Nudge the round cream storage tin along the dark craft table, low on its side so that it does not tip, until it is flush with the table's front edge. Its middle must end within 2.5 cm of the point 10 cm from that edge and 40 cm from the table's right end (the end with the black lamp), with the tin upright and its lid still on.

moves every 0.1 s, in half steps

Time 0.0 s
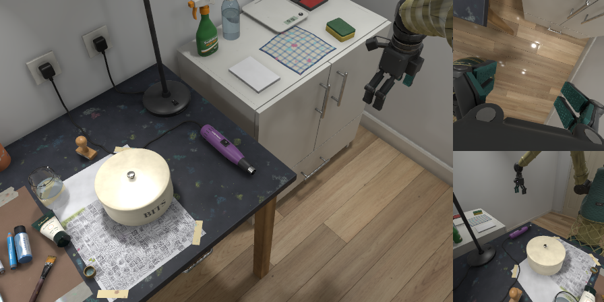C552 R598692441499600500576501566112e576573340

R499498498500500500460
R484500499498500501460
R460504499495502503460
R433510499493504505460
R410512498491506509460
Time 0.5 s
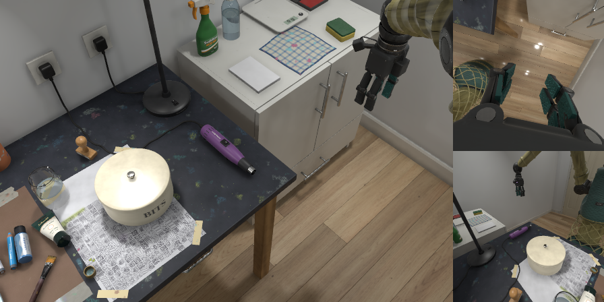C552 R587693441496600496577505564048e573575341

R397512497490506510460
R396512499490506510465e462520512
R393516498488506511500e462522515
R390514498488506511500
R393514498488506511500
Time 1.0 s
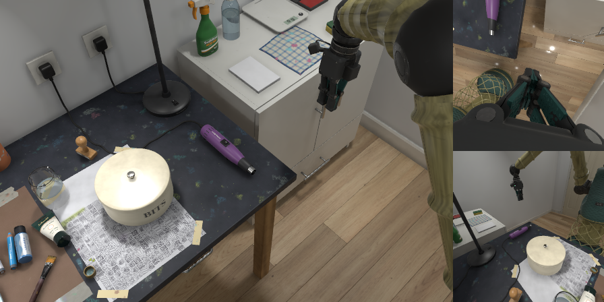C552 R558697440488598486579518558000e563580344

R393514498488506511500
R393514498488506511500
R391512499489506513500e468526518
R393514498491506511500
R392514496490506510500
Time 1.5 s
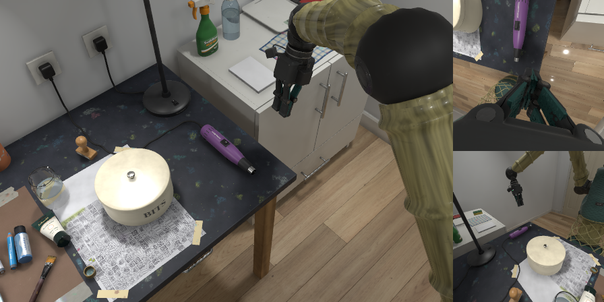C552 R529701440478595477580531551000e554587348

R393512498488506511500
R393514498489508513500
R394514500489508513500e471534521
R391514499488506511500
R390514498488506511500
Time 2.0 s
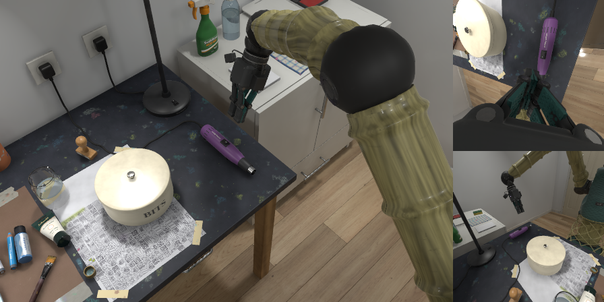C552 R503704439469590469580542544000e545596354

R393514498489508513500
R394512500489508513500e471542521
R393512498488506511500
R390514498488506511500
R391514499489508513500
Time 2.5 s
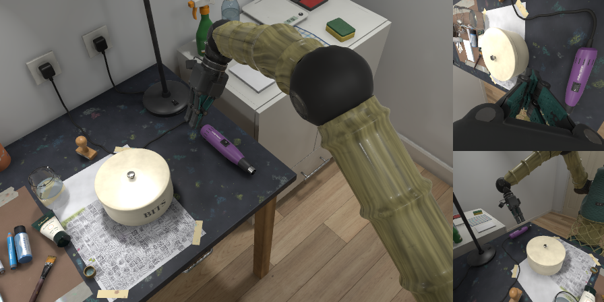C552 R471708439459582461577555533000e537609360

R394512500491508511500
R393512498491506511500e465558520
R390514498489506513500e464566518
R391514499488508511500
R392514501488508511500
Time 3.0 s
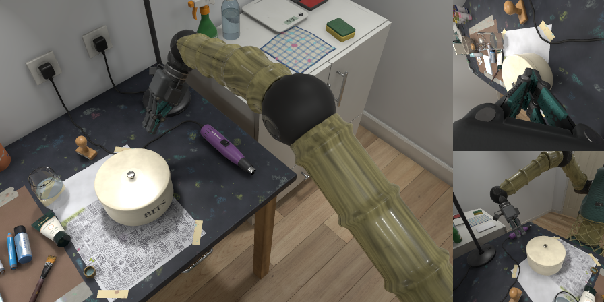C552 R442712438450574455574564522000e528626366

R392512501489508513500
R394514500489508513500
R398512499491508511500
R411510500491506511500
R430508498493506507500
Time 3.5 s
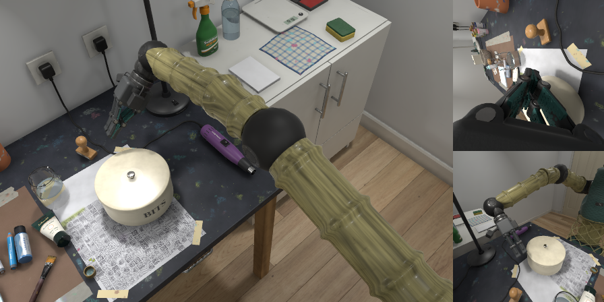C552 R416715438441565451569571512000e520650371

R457506501496504505500
R481500501
hold
R500496500500502503500
hold
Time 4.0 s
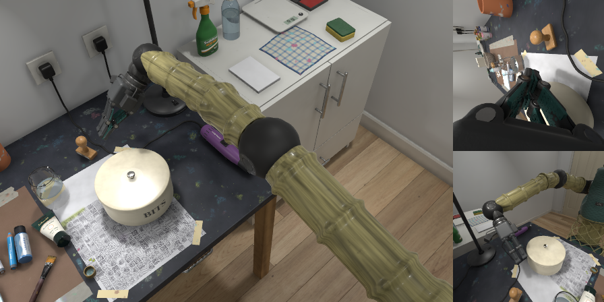C552 R412715438439563451568573510000e518657372

R500500500
R502516499
R505538497
R505564494
R506582491e492524499
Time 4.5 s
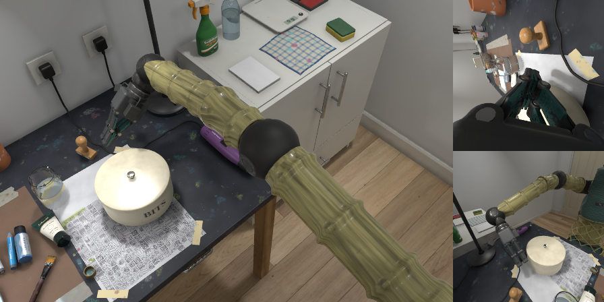C552 R413726437439563452567573510000e518659372

R507586490
R509574489
R514548482
R519522474
R523504464
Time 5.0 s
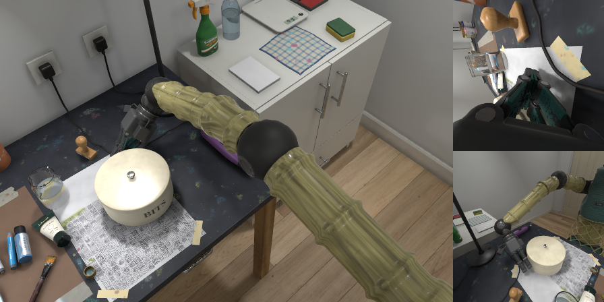C552 R416740432439562452567573510000e517659371

R530498456
R534498451
R535496450e506428478
R535496450e505434477
R534498448
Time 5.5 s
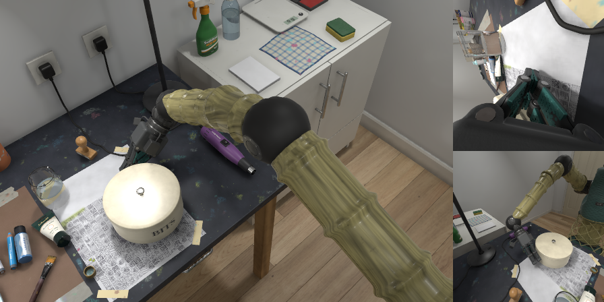C552 R425740419438563452567573510000e520639367

R534498448
R535498450
R535498450
R534498448e510456480
R530498456e507464483
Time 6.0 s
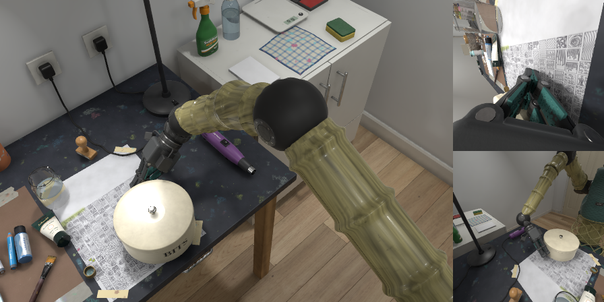C552 R434740406438563452567574510000e524625362

R524500465e508472487
R514500478
R507500490
hold
hold
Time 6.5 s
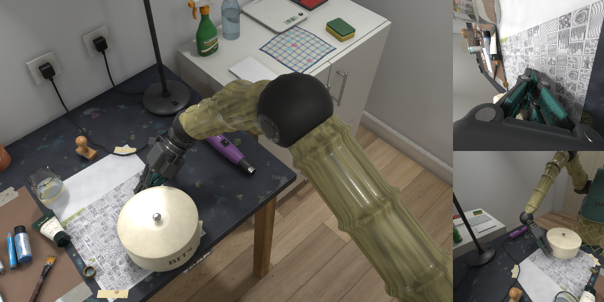C552 R437740401439563452567573510000e525621361

R492484513
R483464524
R484438522
R491420511500500500514e506464478
R497404510e510454473
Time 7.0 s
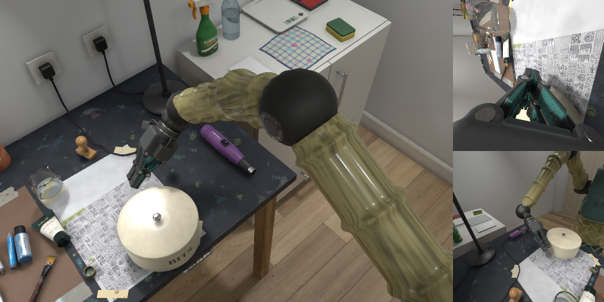C552 R435725406439563452567573510002e526617358

R499398516500500500540e515454477
R507400530500500500540e520462486
R514408540500500500540e522474496
R515426541500500500540e521484502
R512446533500500500540e515492504
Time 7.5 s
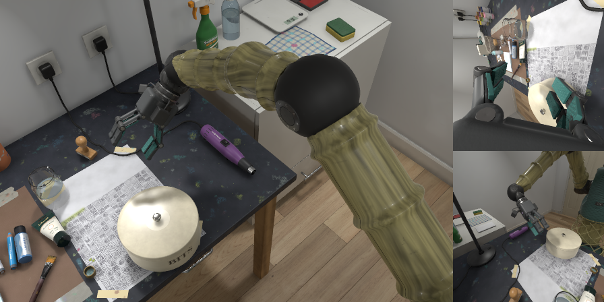C552 R437701414439563452568573510097e531608355

R507470520500500500526e508498504
Re504500502
hold
hold
hold
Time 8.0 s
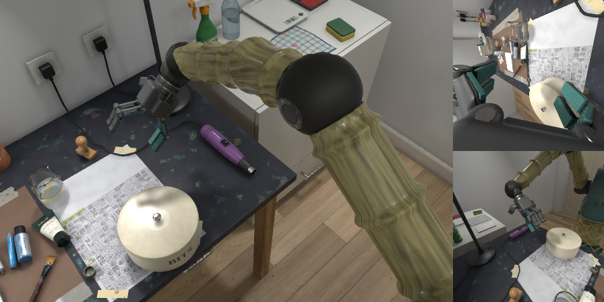C552 R438699416439563452568573510112e532607355

hold
hold
hold
hold
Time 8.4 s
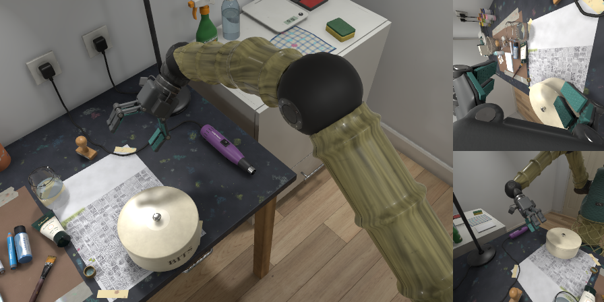C552 R438699416439563452568573510112e532607355

hold
hold
hold
hold
hold
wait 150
done
